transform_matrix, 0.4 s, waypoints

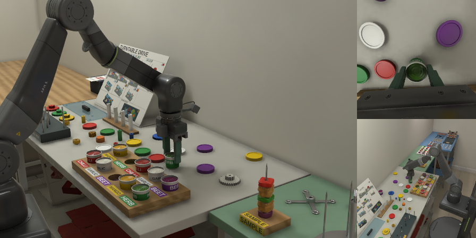R 589 20 38, 1 0 -100, 14 -99 0, 47. Base. Camera -24 -1276 629, 42 85 -31, 89 -45 -2
matrix: 0.990 0.141 0.005 0.589 0.141 -0.990 -0.002 0.020 0.005 0.003 -1.000 0.038; gripper: 0.047
base: 0.000 0.000 0.000

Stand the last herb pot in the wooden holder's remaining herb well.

matrix: 0.990 0.141 0.006 0.588 0.141 -0.990 -0.002 0.019 0.006 0.003 -1.000 0.061; gripper: 0.045
